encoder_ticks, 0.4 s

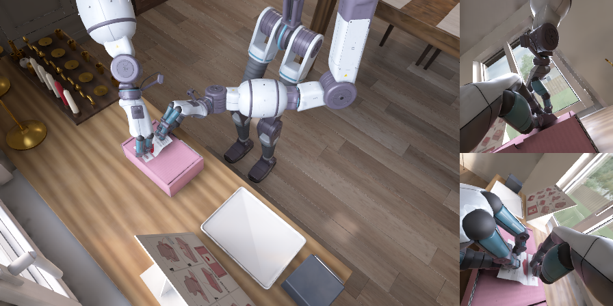R joints 104 26 -135 95 12 -13 75, 690 4 854, 22 2 -98, 45 88 12, 0, tips 18 50 151, 31 61 153, 6 64 154. L joints 11 16 -43 100 -97 -49 107, 614 6 869, 91 1 -41, -40 -7 -91, 0, tips 21 -42 153, 30 -57 153, 5 -61 154. Torso joints 552. Camera 956 563 1720, -44 -34 -83, -68 73 6
3232,2339,509,3131,2186,1905,2897,0,18,50,151,31,61,153,6,64,154,2169,2229,1555,3180,943,1493,3269,0,21,-42,153,30,-57,153,5,-61,154,552

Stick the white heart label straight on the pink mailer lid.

3251,2340,498,3143,2198,1906,2895,0,22,62,148,30,56,151,6,60,153,2171,2229,1556,3179,943,1493,3270,0,22,-55,149,30,-52,150,7,-59,152,552
